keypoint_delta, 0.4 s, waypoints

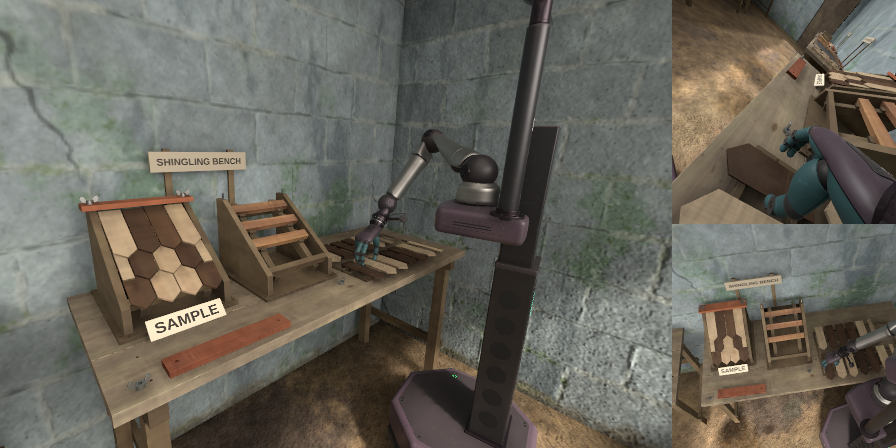R 140 438 1184, -1 100 0, -72 -1 -69, 63, tips 15 8 124, 23 86 126, 6 86 125, -10 41 66, -21 39 59. Base. Camera 1264, 1 25 97, 100 -4 0

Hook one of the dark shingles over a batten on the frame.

R500538493501500502503502500t500500500i500500500m500501500r500500500l500500500
